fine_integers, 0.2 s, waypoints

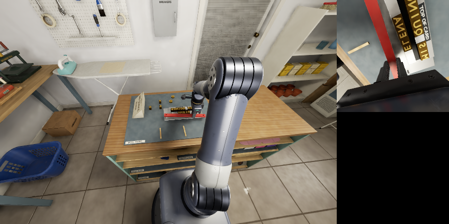R 492 -81 64, -1 0 -100, 99 -13 -1, 21. Base. Head -6 49. Camera 19 144 655, 66 -7 -75, -11 -99 0
49188,-8075,6430,-23614,-20619,27,2144,0,0,0,-1108,8486

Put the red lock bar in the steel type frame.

49222,-8296,5798,-23612,-20627,9,904,3,-30,-1,-1106,8486
